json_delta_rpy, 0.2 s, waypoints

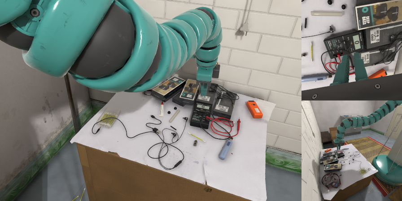R 747 -311 129, 20 -4 -98, 98 10 20, 12. Camera -24 -399 627, 75 29 -59, 37 -93 2

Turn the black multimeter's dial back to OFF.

{"arm": {"position": {"x": -0.4, "y": -0.2, "z": -17.1}}}
